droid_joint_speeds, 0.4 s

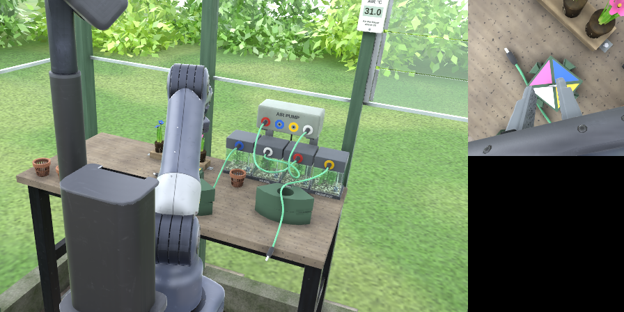R joints -19 43 62 13 61 -44, 615 231 132, 18 26 -95, 84 -54 1, 29. Torso joints 417. Base. Camera -680 -376 746, 87 29 -41, 35 -94 7

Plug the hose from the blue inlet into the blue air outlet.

[-0.25, 0.22, -0.07, 0.09, -0.03, -0.43, 0.73, 0.000, 0.000, 0.000, 0.000]
